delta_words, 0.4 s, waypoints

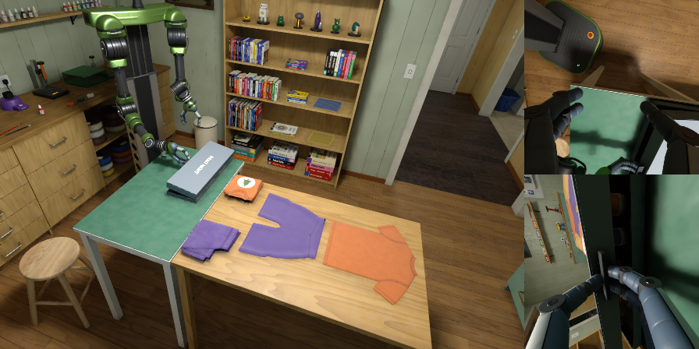R -376 1019 1517, 83 46 -31, -43 89 16, 4, tips 0 -19 144, 12 1 146, -12 2 145. L -402 932 1828, 0 100 0, 96 0 -26, 80, tips 0 49 145, 12 -48 147, -12 -48 147. Base. Camera 1895, 3 58 81, 100 -6 0

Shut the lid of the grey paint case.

R left 2 down 18 away 1 tipright 1 close 4t500503499i500491495m500494497 L right 0 open 1t500500500i500500500m500500500 B500500500
